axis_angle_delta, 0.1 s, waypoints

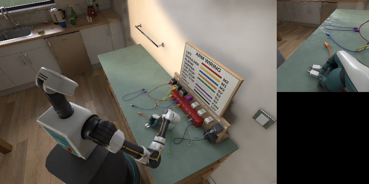R 372 -268 14, -46 37 -81, 62 78 0, 0, tips 16 41 121, 17 53 122, 7 44 71, -10 40 63, -21 39 57. Base. Camera -194 -515 1039, 60 35 -72, 45 -89 -6

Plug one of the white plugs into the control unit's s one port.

position: -0.6 0.4 0.0; rotation: -0.59 -0.78 -0.21 0.1; gripper: 0.9; thumb: -0.1 -1.1 0.4; index: -0.2 1.1 0.4; middle: 0.0 0.0 0.3; ring: 0.0 0.0 0.3; little: -0.1 0.0 0.3
base: 0.0 0.0 0.1
